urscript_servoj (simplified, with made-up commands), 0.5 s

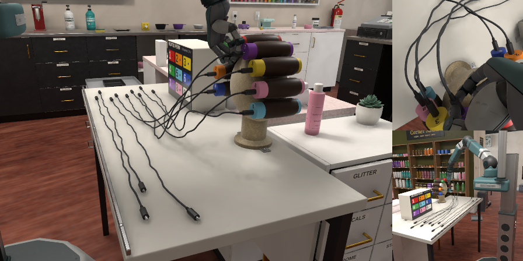R joints 28 48 82 28 -135, 637 -340 254, 42 -70 -58, 0 64 -77, 1, tips 18 34 106, 19 55 109, 6 45 62. Torso joints 787. Camera 254 -1035 370, 34 87 -36, 93 -36 2
servoj([0.4805, 0.8405, 1.4392, 0.4809, -2.3522])
rq_move(252)
set_thumb([0.018, 0.034, 0.106])
set_index([0.019, 0.055, 0.109])
set_middle([0.006, 0.045, 0.062])
set_torso([0.787])

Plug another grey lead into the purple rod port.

servoj([0.4776, 0.8452, 1.4289, 0.4768, -2.3567])
rq_move(255)
set_thumb([0.021, 0.057, 0.091])
set_index([0.025, 0.030, 0.088])
